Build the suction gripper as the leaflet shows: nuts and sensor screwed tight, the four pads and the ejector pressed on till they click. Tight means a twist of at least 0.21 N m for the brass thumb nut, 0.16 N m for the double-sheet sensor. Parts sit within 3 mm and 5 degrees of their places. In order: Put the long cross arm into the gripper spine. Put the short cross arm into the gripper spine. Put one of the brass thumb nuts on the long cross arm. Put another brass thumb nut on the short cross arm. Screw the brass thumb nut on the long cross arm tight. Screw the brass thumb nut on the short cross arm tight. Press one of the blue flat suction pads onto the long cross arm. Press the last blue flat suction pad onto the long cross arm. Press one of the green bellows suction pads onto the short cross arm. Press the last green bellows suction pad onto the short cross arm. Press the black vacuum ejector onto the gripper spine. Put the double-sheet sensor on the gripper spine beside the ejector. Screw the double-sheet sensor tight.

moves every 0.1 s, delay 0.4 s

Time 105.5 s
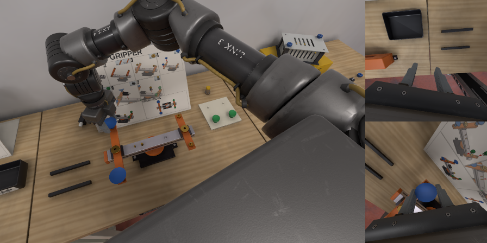C556 R435635338500600500519500598048e491542342 L366618274500600500600500504044e352524220 E470556

hold
R501500500500500500518
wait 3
R500499500
R500495500
R500490500
R500484500
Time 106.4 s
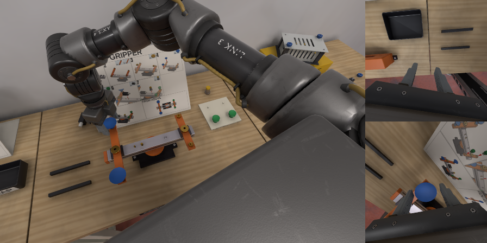C556 R435635338500600500519500598066e491542342 L366618274500600500600500504044e351524220 E470556

R500481500
R501485499
R500490499
hold
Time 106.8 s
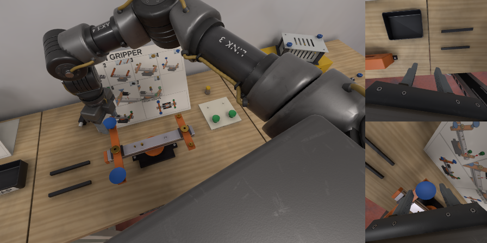C556 R435632338500600500519500598066e492541342 L366618274500600500600500504044e352524220 E470556

hold
R501500500
B500500494
B500500480
